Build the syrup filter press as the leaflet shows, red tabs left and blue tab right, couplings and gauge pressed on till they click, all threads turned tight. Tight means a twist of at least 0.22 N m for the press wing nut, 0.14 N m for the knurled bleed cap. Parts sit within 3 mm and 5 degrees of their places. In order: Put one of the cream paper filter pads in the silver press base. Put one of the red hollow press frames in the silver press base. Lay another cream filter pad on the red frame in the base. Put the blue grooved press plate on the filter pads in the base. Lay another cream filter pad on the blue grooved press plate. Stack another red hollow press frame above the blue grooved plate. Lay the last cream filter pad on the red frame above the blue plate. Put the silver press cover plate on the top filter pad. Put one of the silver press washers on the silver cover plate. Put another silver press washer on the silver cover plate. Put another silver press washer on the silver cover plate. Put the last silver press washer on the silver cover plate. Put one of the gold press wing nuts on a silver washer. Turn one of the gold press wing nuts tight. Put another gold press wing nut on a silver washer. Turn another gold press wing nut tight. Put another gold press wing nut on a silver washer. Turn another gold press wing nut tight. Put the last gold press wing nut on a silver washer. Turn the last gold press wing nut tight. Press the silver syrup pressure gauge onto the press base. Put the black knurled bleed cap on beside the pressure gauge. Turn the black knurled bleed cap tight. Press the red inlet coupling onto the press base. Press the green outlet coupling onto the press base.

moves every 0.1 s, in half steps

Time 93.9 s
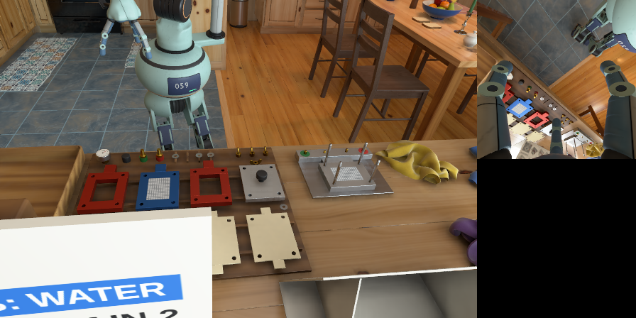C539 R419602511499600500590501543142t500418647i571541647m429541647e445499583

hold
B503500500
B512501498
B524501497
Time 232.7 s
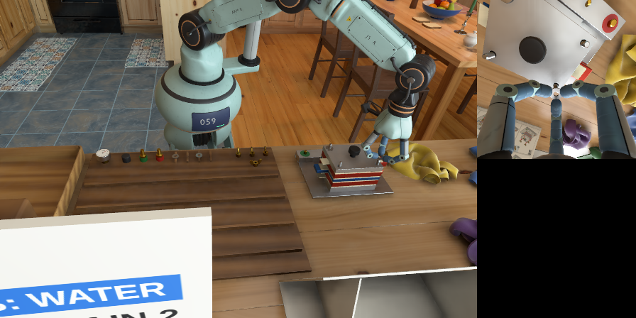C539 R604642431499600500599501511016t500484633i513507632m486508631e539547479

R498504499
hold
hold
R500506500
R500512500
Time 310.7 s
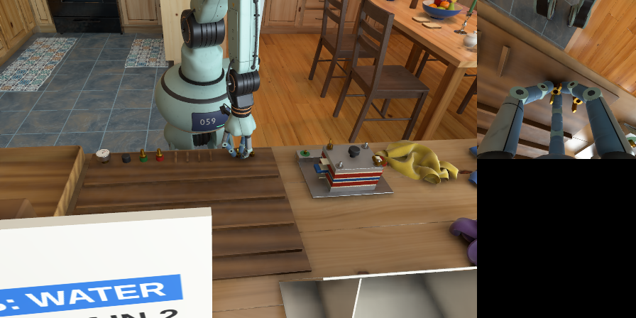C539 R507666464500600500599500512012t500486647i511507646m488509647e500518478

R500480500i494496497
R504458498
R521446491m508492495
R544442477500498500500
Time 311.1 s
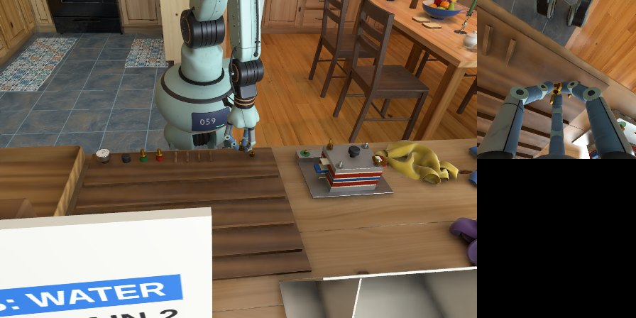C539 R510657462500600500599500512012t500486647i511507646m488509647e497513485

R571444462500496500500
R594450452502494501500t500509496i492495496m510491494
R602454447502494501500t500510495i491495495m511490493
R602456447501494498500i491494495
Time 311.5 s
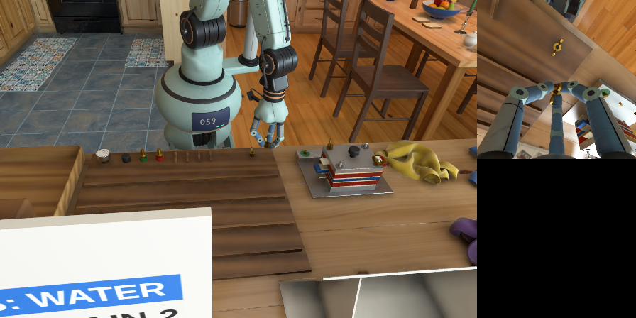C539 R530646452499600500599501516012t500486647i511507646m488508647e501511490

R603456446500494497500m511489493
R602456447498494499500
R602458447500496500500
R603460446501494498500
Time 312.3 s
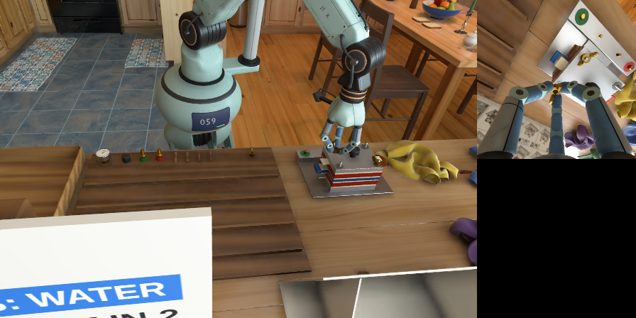C539 R573633430499600500597501524012t500486647i510506646m488508647e519524482

R538526481
R516532492
R502522497
hold
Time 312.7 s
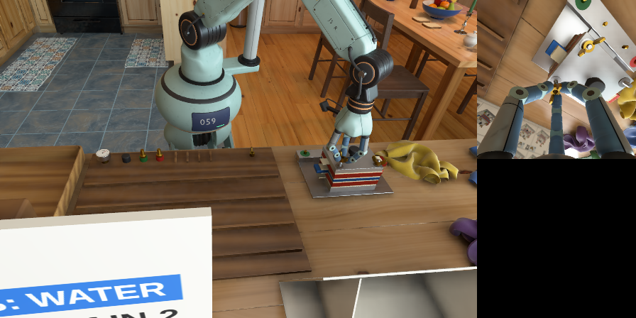C539 R576638428500600500597500524012t500486647i510506646m488508647e523530479

Ri492496496m512489492
hold
hold
hold
R500506503
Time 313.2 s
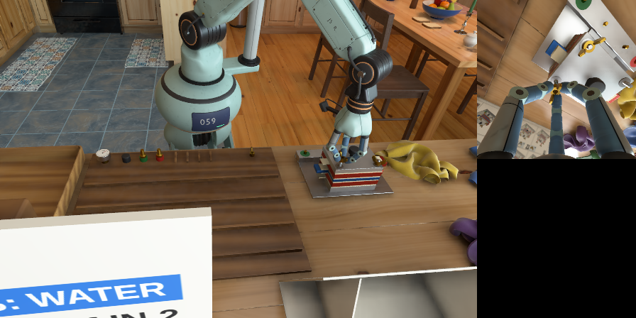C539 R576638428500600500597500524012t500486647i510507646m488508646e523530479

R500510503
R500512503i493496496m512488492
R500510500
R500506500
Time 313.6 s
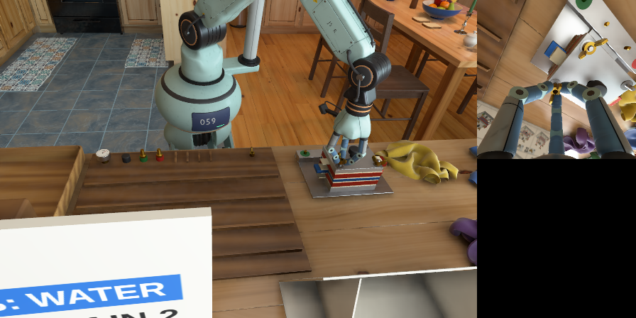C539 R576641428500600500597500524012t500485647i510507646m488507646e523531479

hold
Ri494496497
hold
R500502500
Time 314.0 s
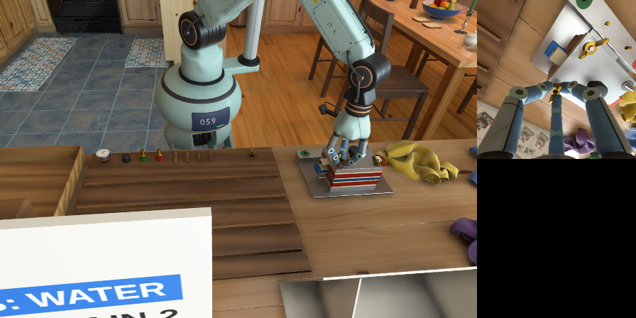C539 R576641428500600500597500524012t500485647i510507646m488507646e523531479

R500506500
R500512500500506500500
R500508500500538500500
R500502500502574501500
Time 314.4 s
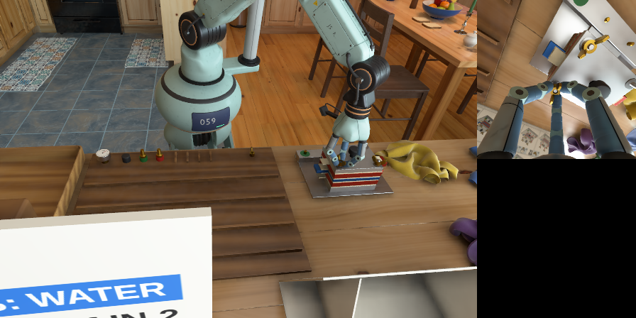C539 R576642428500600500599500513012t500485647i511506647m488508646e524531478

R500504500502590501500
R500504500500590500500
R500502500500592500500
R500502500502586501500
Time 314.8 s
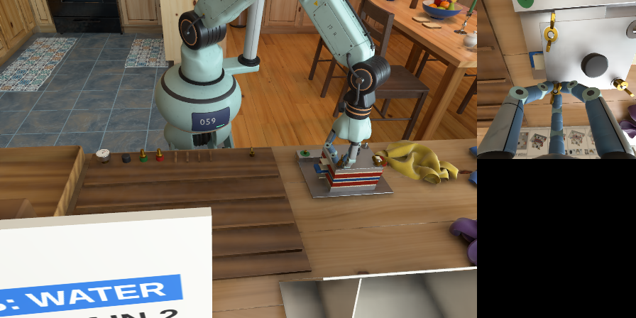C539 R576642428500600500585500447011t500485647i511506647m488508646e524532478

R500502500500554500500
R500502500500520500500
Rt499511495i495497497
hold
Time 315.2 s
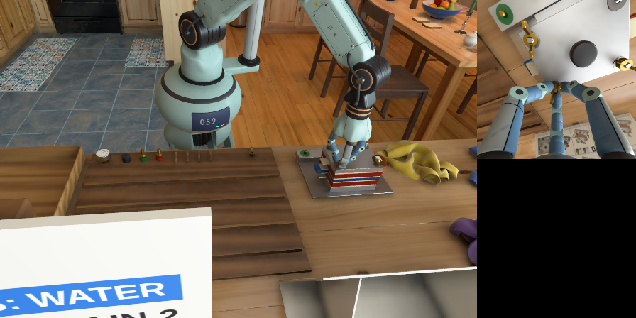C539 R576642428500600500569500428012t500485647i511506646m488508646e524532478

Rt499508496i496498498m509491494
Rt500503499i498499499m503497498
Rt500499500i501500500m499500500
Rt500497500i503501500m497501500
Rt500495500i504502500m495502500
Rt500485499i515509500m486507500
Rt500488499i512507500m484507500
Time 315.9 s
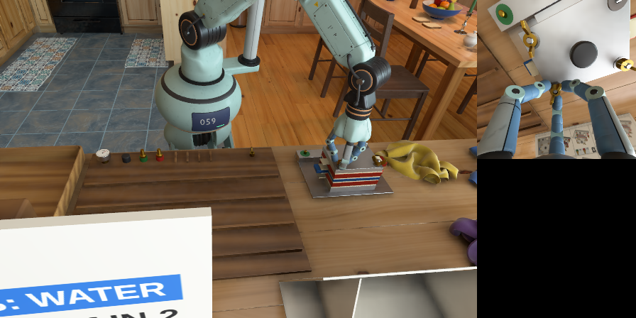C539 R576643428500600500569500428025t500478647i517509647m483511646e524532478

R500500500m491504500
Rt500499500m498501500
hold
hold
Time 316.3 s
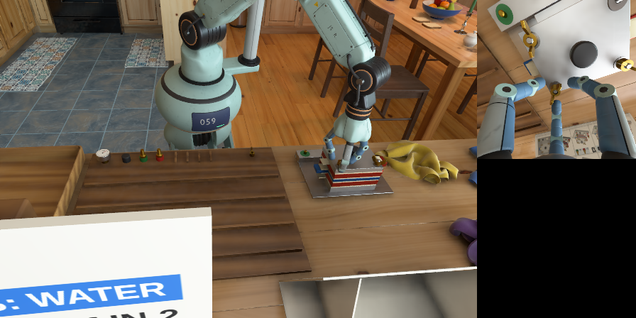C539 R576643428500600500569500428043t500471646i525514647m474515646e524532478

R502494497
R505490493
R513494492
R523498495
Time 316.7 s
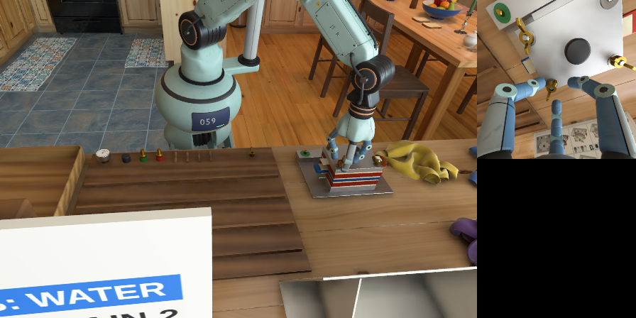C539 R578641426500600500569500428042t500471647i525514647m475515646e525533478

R530500497
R531500495
R527500487
R522502476
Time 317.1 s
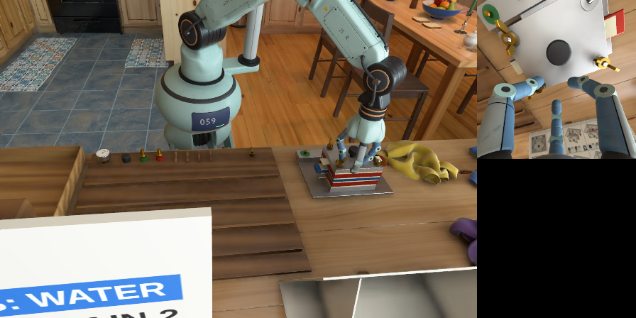C539 R584641425500600500569500428045t500468647i525514647m475515646e528537477

R509502467
R494502467t500505499
R478500472t500505499
R465500480t500504499
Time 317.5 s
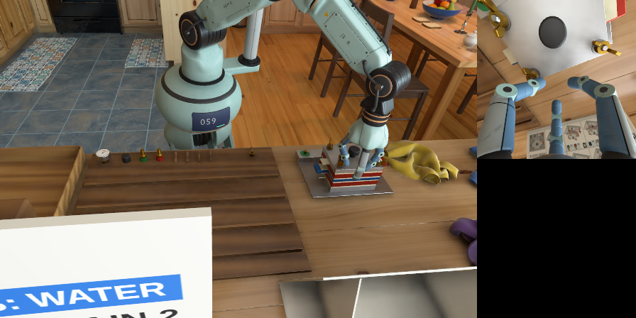C539 R583641419500600500569500428042t500472646i525514647m475515646e528540474

R465500497t500502499
R467502511t500499500
R478502524500498500500t500496501
R489502532t500494502
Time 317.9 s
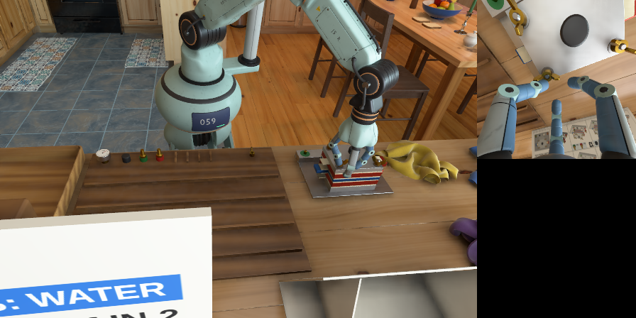C539 R578641421500600500570500428038t500477644i525514647m475515646e525535475

R506502533t500492502
R519502531t500491503
R530504517t500492502
R533504502t500496501
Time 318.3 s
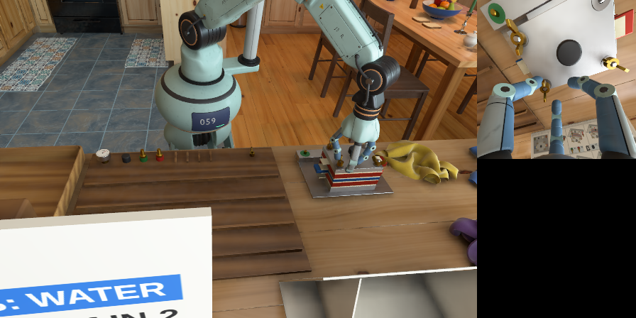C539 R582641426500600500570500429046t500466647i525514647m475515646e526535477

R529502487t500500501
R522500476t500503500
R508500469t500505499
R493502468t500508498
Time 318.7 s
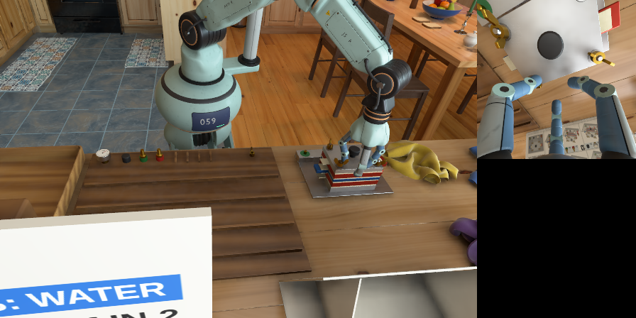C539 R586641422500600501569500428046t500465648i525514647m475515646e529539475

R477502471t500508498
R460502476t500507498
R461500496
R466500513
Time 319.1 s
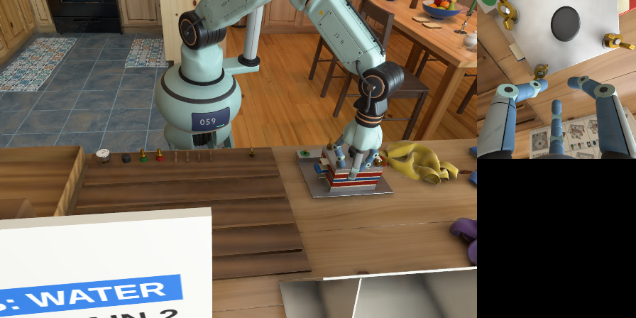C539 R579641419500600500569500428039t500476645i525514647m475515646e526538474

R481502526t500497501
R492502531t500495502
R506502533t500493502
R519502531t500492503
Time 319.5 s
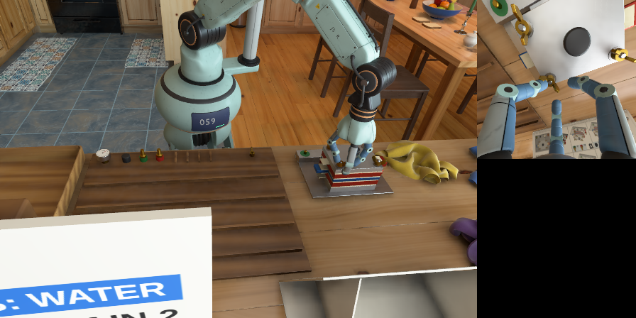C539 R578641424500600500570500428040t500475645i525514647m475515646e525534476

R530504519t500493503
R535504503t500495502
R529502487
R520502475
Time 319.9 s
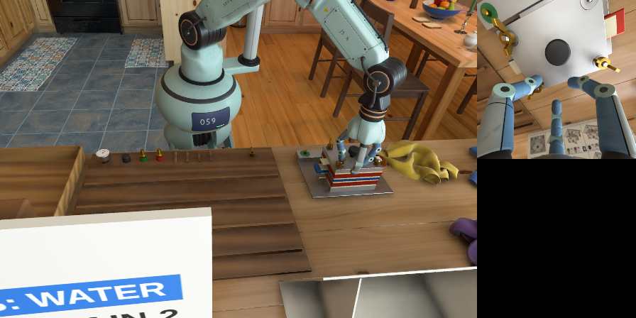C539 R585642424500600500570500428047t500465648i525514647m475515646e528537476

R508502469t500504499
R493502468t500506498
R475502473t500507498
R461500479t500506498
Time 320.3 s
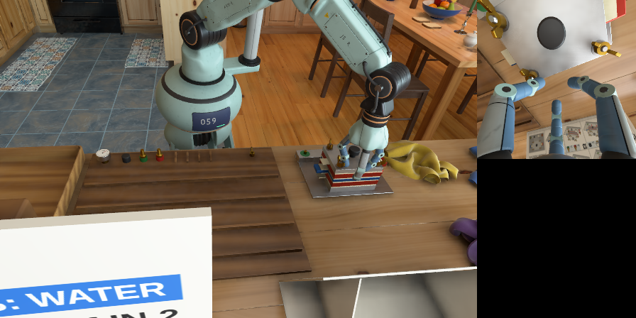C539 R583642419500600500569500428042t500471646i525514647m475515646e528540474

R462500498
R466502513
R480502525t500497501
R492502531t500495502
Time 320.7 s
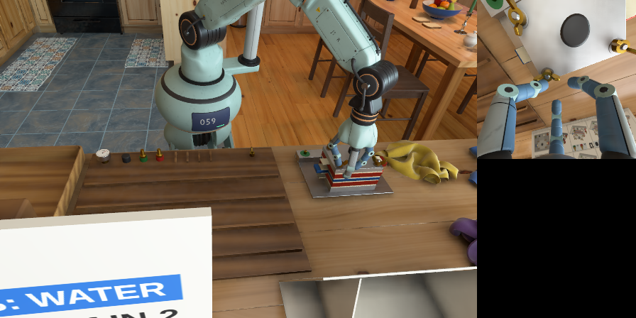C539 R578642421500600500569500428039t500477644i525514647m475515646e525536475

R507502532t500494503
R519502531t500492503
R530504519t500493503
R535506506t500494502
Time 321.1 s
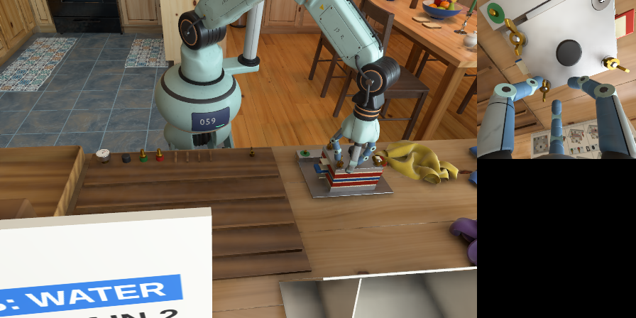C539 R582642426500600500570500429045t500467648i525514647m475515646e527535477

R529502487
R520502475t500502499
R506502467t500505499
R492500467t500507498
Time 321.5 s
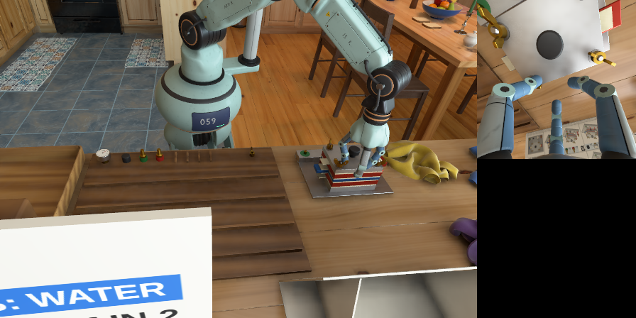C539 R586642422500600501569500428046t500466648i525514647m475515646e529540475

R475502473t500507498
R461500479t500506498
R464500499
R468502514
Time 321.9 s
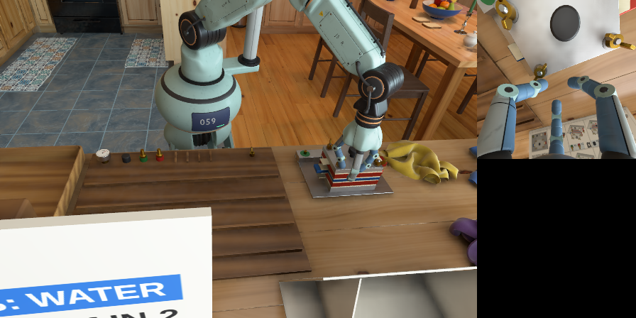C539 R579642419500600500569500428039t500476645i525514647m475515646e526538473

R480502528t500496501
R491502533t500494502
R507502532t500492503
R521502530t500491503
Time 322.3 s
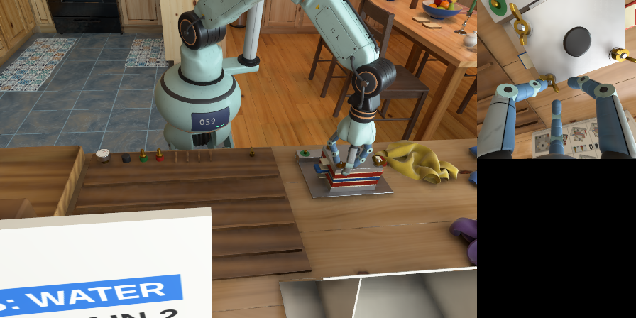C539 R578642424500600500570500428040t500474646i525514647m475515646e525534476

R530504519t500492503
R531504508
R517498504
R500490507500494500500t500503499
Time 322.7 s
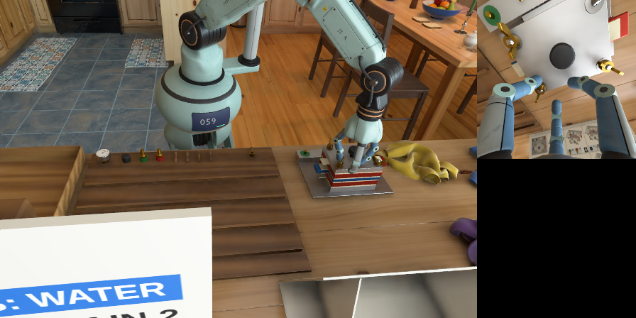C539 R583642427500600500570500429046t500466648i525514647m475515646e528536477

R497476505500456500500t500504499
R496470502500416500500t500504499
R487480501500400497500t500503499
R476492503501398498500
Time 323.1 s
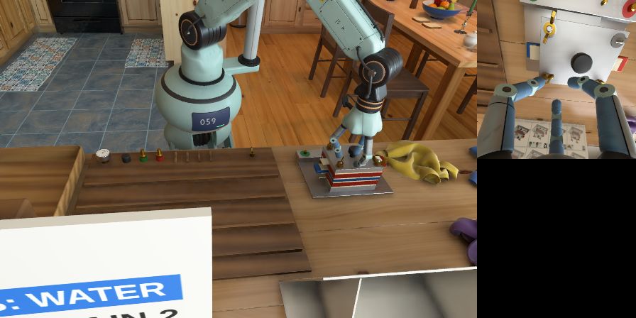C539 R581637427500600500598500482043t500470647i525514647m475515646e525532479

R470500503500396500500
R473500503500402500500
R484500501500440500500
R494500501500478500500
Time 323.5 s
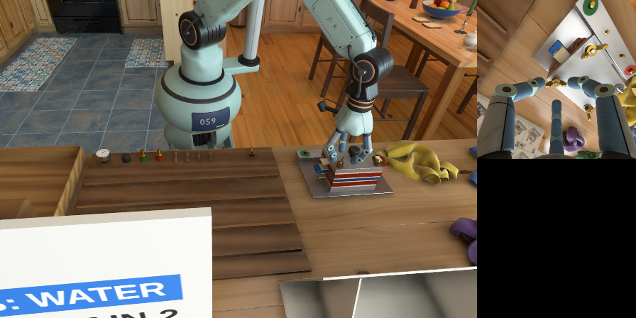C539 R576637428500600500593500537043t500471647i525514647m475515646e523530479

hold
hold
R500500500500456500500
R500500500498412499500
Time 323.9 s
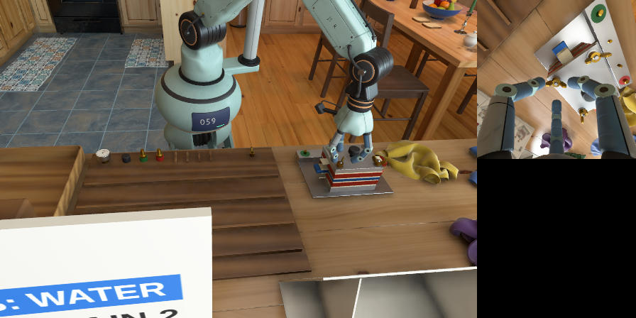C539 R576637428500600500581500558043t500471647i525514647m475515646e522529479

R500500500498398499500
R500500500500404500500
R500500500500440500500
R500500500500478500500
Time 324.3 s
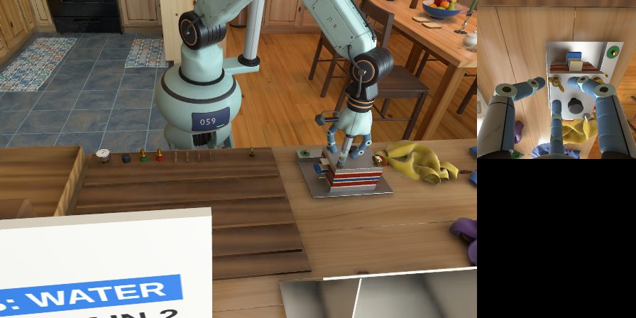C539 R576637428500600500539500592043t500471647i525514647m475515646e522529479

hold
hold
R501508498500470500500
R501516498498444499500
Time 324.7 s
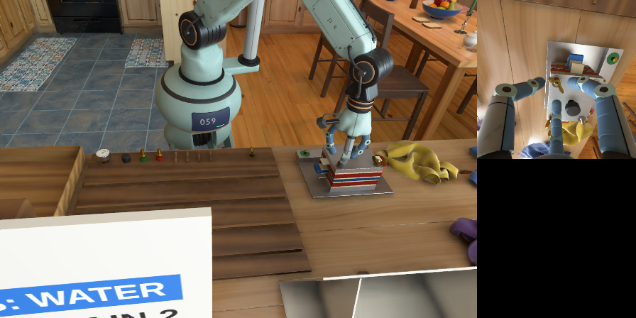C539 R576638428500600500523500597043t500471647i525514647m475515646e523530479

R500528500498458499500
R499534502500486500500
R500524500
R500506500
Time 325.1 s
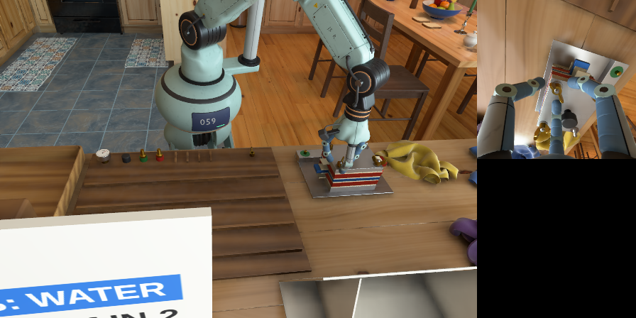C539 R576643427500600500511500599043t500471647i525514647m475515646e524532478

hold
hold
Rt500505500i496498500m504498500
hold
Rt500505500i496498500m504498500
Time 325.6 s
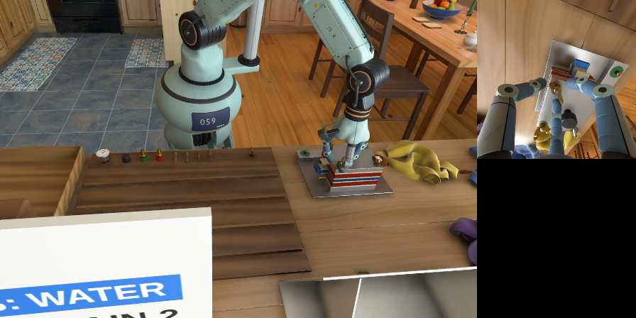C539 R576643428500600500511500599037t500474647i523513647m477514646e524532478

Rt500505500i496498500m504498500
Rt500505500i496498500m504497500
Rt500505500i496498500
Rt500505500i496498500m504497500
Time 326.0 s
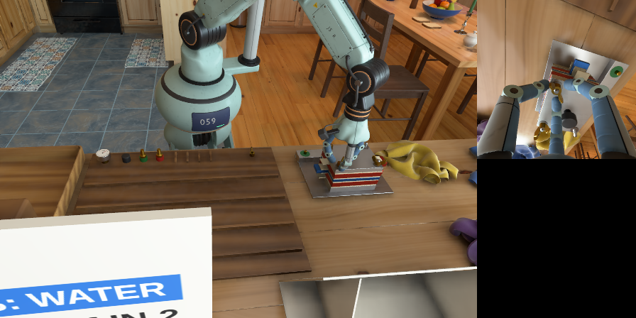C539 R576643428500600500511500599026t500480647i519511647m481511646e524532478

Rt500505500i496497500m504498500
Rt500505500i496497500m504498500
Rt500506500i496497500m504498500
Rt500506499i495498500m504498500
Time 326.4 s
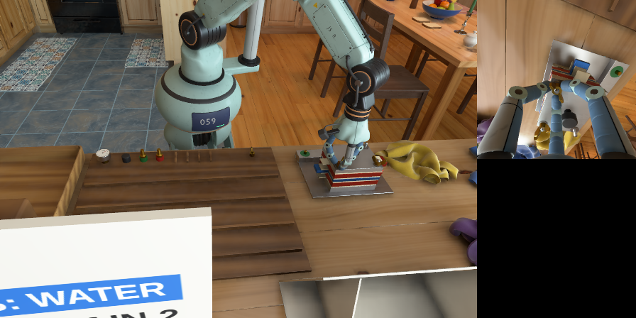C539 R576643427500600500511500599017t500485647i515508647m485509647e524532478

Rt500507499i499500500m504497500
Rt500503498i497499498m501499499
Rt500508496i491495495m507496496
Rt500512493i485491491m513494492
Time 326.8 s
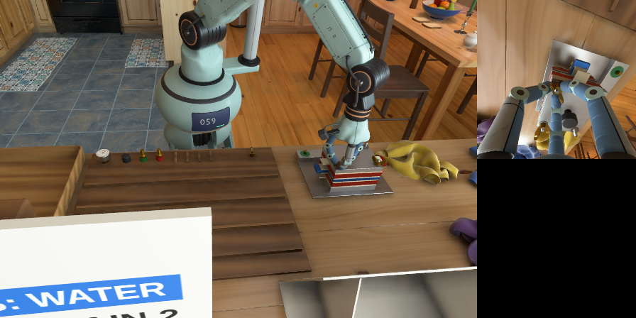C539 R576643427500600500511500599013t500486647i513508647m487507646e524532478

Rt500515492i483489489m516492490
R499500502500508500500i483490490m515493491
R499500502500546500500
R499498502502586501500
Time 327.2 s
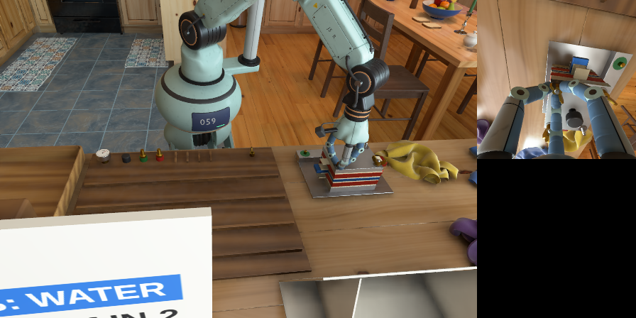C539 R576644427500600500534500594011t500487647i513507646m488506645e524532478

R500498503502604501500
R500500503500610500500
R500498503500610500500
R500498503502612501500
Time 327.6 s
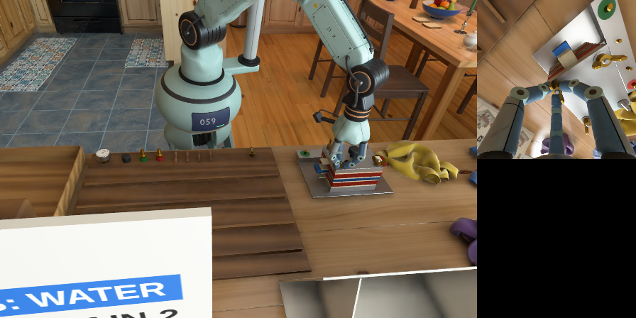C539 R576644427500600500591500541011t500487647i514507646m489507645e524532478

R500500503502612501500
R500498503500612500500m512492493
R501498506500612500500
R503500507502602501500i480492489m508492494
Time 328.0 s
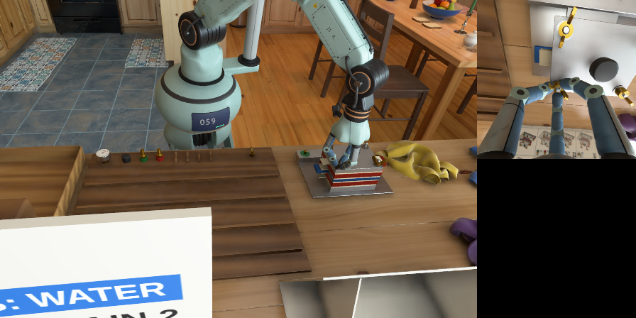C539 R575644426500600500592500461011t500487647i517505647m493506644e524532477

R504500508502566501500
Ri478493489m509493494
hold
hold
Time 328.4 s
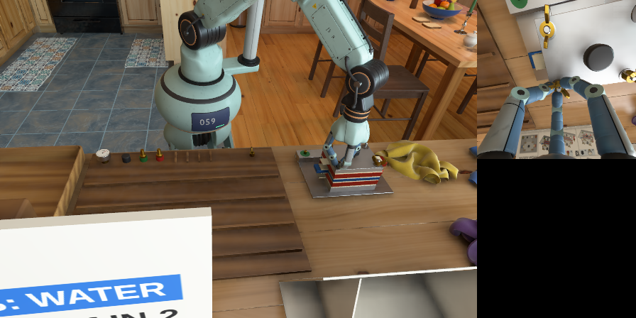C539 R575644426500600500583500445010t500488646i519504647m494505643e524532477

R507500510500470500500t500507497i488497496m504497498
R507500510500434500500t500501500i499500500m499500500
R507500507500420500500t500498500i502501500m499501500
R505500506500424500500t500496499i505501500m499503499
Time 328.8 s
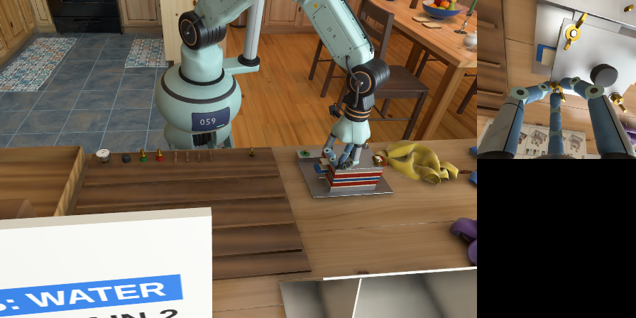C539 R576643427500600500599500488015t500485647i519505647m488503644e524532477

R504494505501452498500t500489499i509505499m494508500
R502486504t500488499i504505500m491510501
R500468503500496500500t500492500i500505500m490510502
R494452505t500498500m492508502
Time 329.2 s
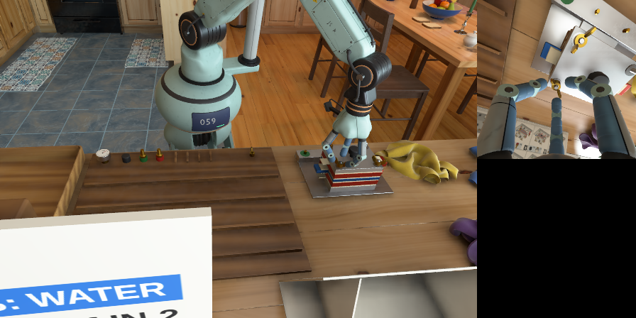C539 R576638428500600500600500503035t500474646i523511647m479513646e523531479

R477454515
R456468527m501499501
R431488544500498500500t500501500m503497500
R413506556500496500500
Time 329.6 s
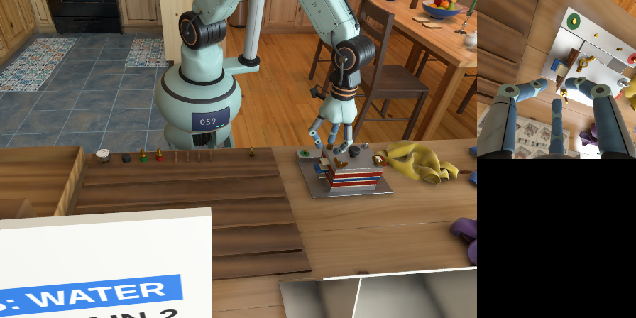C539 R564633435500600500600500504035t500475646i522512647m478514647e516521484

R403522563500494500500
R403536563
R404548562500496503500m500499500
R408552560
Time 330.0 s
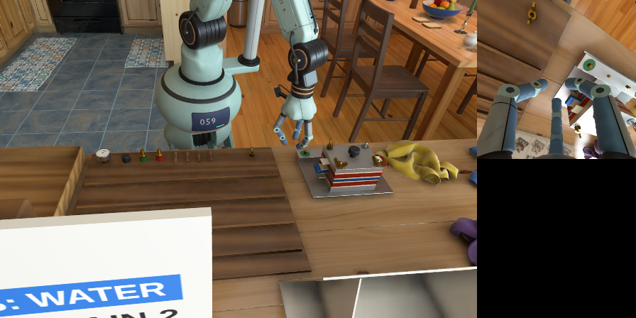C539 R543642449500600499600500508034t500476646i522512647m479513647e506513490

R409554558502496501500
R409554558502496501500
R417548554502496501500
R429542548
